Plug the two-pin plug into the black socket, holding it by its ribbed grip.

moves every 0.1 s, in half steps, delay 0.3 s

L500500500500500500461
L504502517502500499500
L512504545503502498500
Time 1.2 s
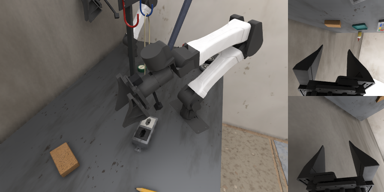C543 R432558449437554444554479419075 L480595324419544461539490409075

L524510576505502494500
L536514600509502491500
L544516611510504490500
L548516613510504490500
L551514611509506491500
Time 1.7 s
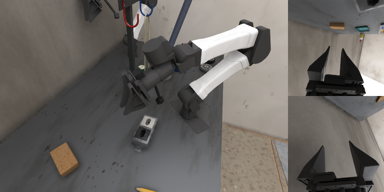C543 R432558449437554444554479419075 L483596334419546463537492408036

L557514612508508494500
L562518608509510496500
L565522606510514498500
L565522603509516499500
L568522604508518501500
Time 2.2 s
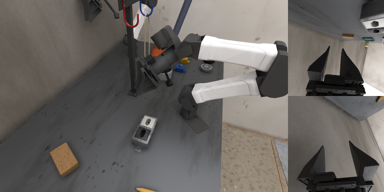C543 R432558449437554444554479419075 L494599362420554474529498404036

L565520603509518506500
L560516602509516509500
L545518603509512509500
L523520599509506509500
L499526574507502507500
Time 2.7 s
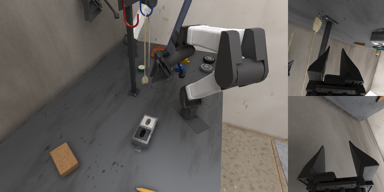C543 R432558449437554444554479419075 L509604387416554491515505401036

L476528542
L470520514
L480508502
hold
hold
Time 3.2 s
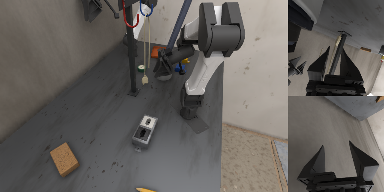C543 R432558449437554444554479419075 L511610403414550497510511401036

hold
L487502499496500501500
L475506496494498502500
L465510493491498501500
L461514490488498501500
L460514492490498500500
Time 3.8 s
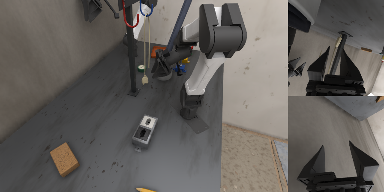C543 R432558449437554444554479419075 L509611403414550496510510401036

L467512494492498499500
L478508496
hold
hold
hold
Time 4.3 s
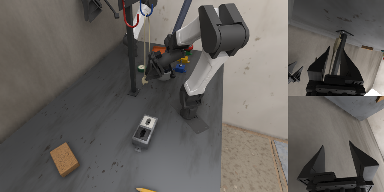C543 R432558449437554444554479419075 L501613402414550491512503401036

hold
L505502504499502498492
L506502505499502498464
L505502504
hold
hold
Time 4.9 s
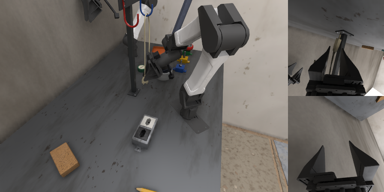C543 R432558449437554444554479419075 L499614401414549490513502401034

hold
hold
hold
hold
hold
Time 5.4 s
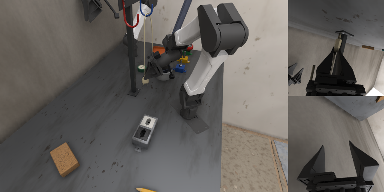C543 R432558449437554444554479419075 L500614402414550490512501401012

hold
hold
hold
hold
hold
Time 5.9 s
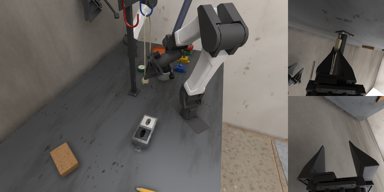C543 R432558449437554444554479419075 L500614402414550490512501401012

hold
hold
L506478488502498499500
L509456471502492499500
L507446441503482498500
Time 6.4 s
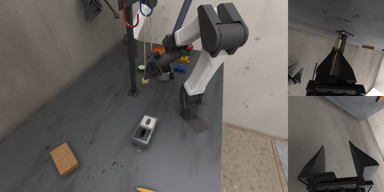C543 R432558449437554444554479419075 L500614402414550490512501401012

L501450411505472497500
L494460394506464498500
L491472389504460499500
L488482393503458500500
L488490396503456500500
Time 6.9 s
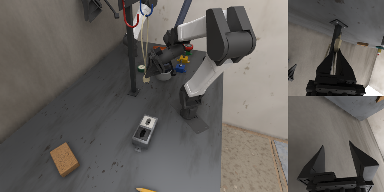C543 R432558449437554444554479419075 L501605392416551483521503402012

L490494399504456502500
L494496404501458502500
L499494408500458500500
L501494411500458500500
L505494413501458502500
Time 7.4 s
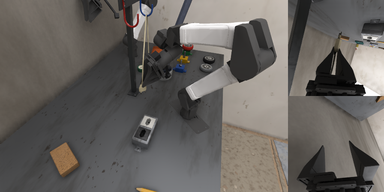C543 R432558449437554444554479419075 L498601367426551457553506415012

L507492417501460502500
L507490417501460502500
L507490419500460503500
L509492423500462503500
L508496428500466503500
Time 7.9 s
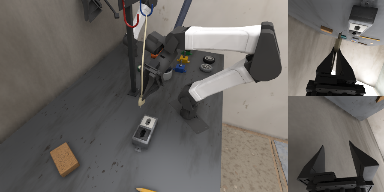C543 R432558449437554444554479419075 L498599347444550434579507439012

L505506438501476502500
L501516450501488502500
L499514471
L498506487
hold
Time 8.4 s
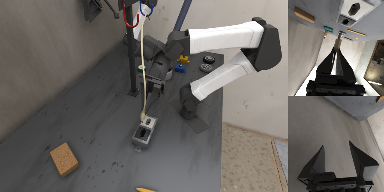C543 R432558449437554444554479419075 L500598329465549420593509465012

hold
hold
hold
L494506499500500500500
L493516497500498497500
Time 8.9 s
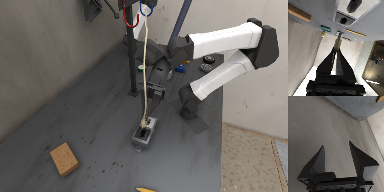C543 R432558449437554444554479419075 L500600325466550420594509466012

L495524496499498496500
L495530493499496496500
L497530495
L497526495
hold
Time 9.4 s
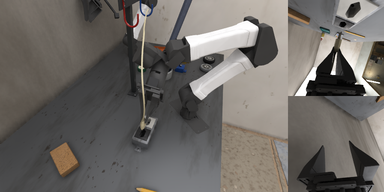C543 R432558449437554444554479419075 L500602325468550420594507467012

L499506498
hold
L499500498
hold
hold
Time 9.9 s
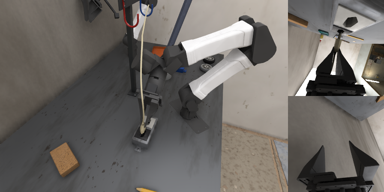C543 R432558449437554444554479419075 L499607324470551419595506468012

hold
hold
L497504500494500499500
L496510501492500499500
L496516501
L497516500496498501500
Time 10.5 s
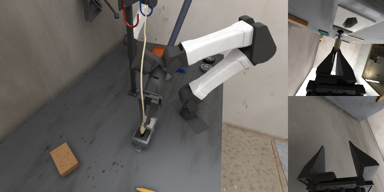C543 R432558449437554444554479419075 L499607324470551419595506468012

L499516498
L499514498
L502514499500500500500
L503516500502500499500
L507520503502502496500
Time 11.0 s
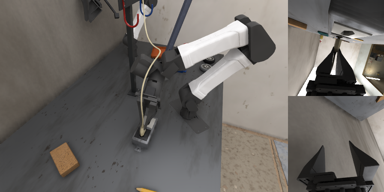C543 R432558449437554444554479419075 L499611324470548418595503468012

L511524505504502492500
L512522506
hold
hold
hold
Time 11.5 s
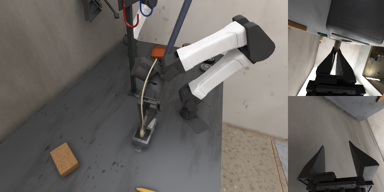C543 R432558449437554444554479419075 L499614324470549418595503468012

hold
hold
L517526507506504488500
L521536509508506484500
L526544513511508480500
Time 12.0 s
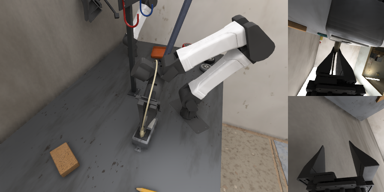C543 R432558449437554444554479419075 L499615324470549418595503468012

L533550519513508476500
L542558524518508473500
L551566530520510466500
L551562530522510465500
hold
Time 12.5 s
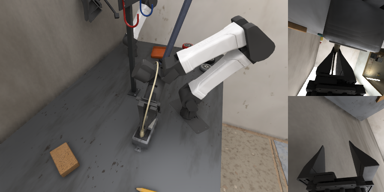C543 R432558449437554444554479419075 L500617324470549418594502467012

hold
L533540523518508477500
L522528517511506485500
L515520511508504490500
L512512506505502494528
L510510508
L510512508
hold
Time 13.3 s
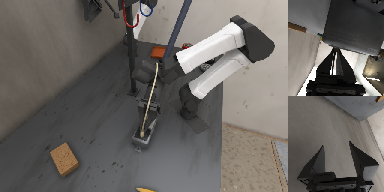C543 R432558449437554444554479419075 L500618324470548418594502467012

L509508509504502495500
L511488522503500498500
L515466538503498500500
L514442551510502498500
L514430561524510493500
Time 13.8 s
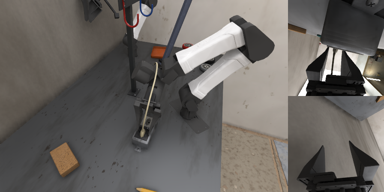C543 R432558449437554444554479419075 L500617325470549418594502467040

L509426565542520490500
L502426565553528492500
L496418564552534500500
L495408559545538508500
L498398553536540516500
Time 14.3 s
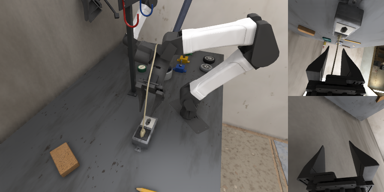C543 R432558449437554444554479419075 L502604338467566433592505460040

L499390547528540522500
L504390541518538526500
L511390536512534531500
L521392534507530531500
L529392531503528532500
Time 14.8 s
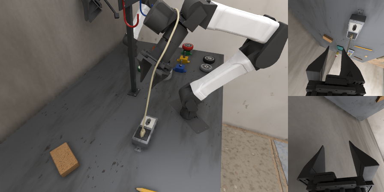C543 R432558449437554444554479419075 L502584350448579467576526441040

L538398527499524533500
L544404525496520532500
L547416521494514529500
L543432516496508525500
L531460510496504515500
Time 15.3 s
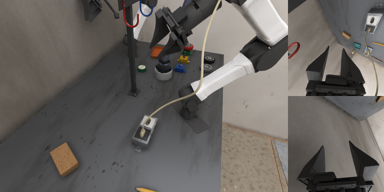C543 R432558449437554444554479419075 L508556359421561489548548427040

L517484503
hold
hold
hold
L502502503499504498500
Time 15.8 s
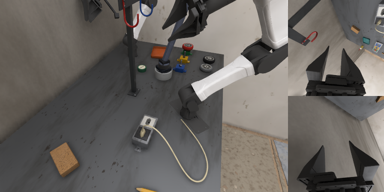C543 R432558449437554444554479419075 L515545361413548491537552423040

hold
hold
hold
hold
hold
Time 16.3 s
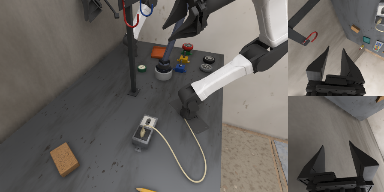C543 R432558449437554444554479419075 L515544361413548490538553424040

hold
hold
hold
hold
hold
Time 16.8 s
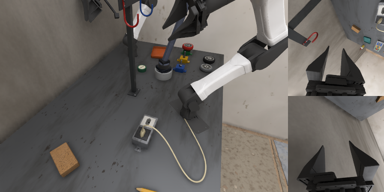C543 R432558449437554444554479419075 L515544361413548490537552423040

hold
hold
hold
hold
hold
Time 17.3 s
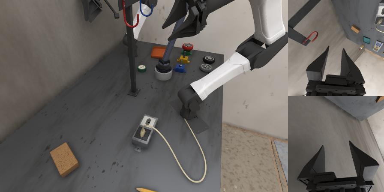C543 R432558449437554444554479419075 L515544361413548491537552423040

done
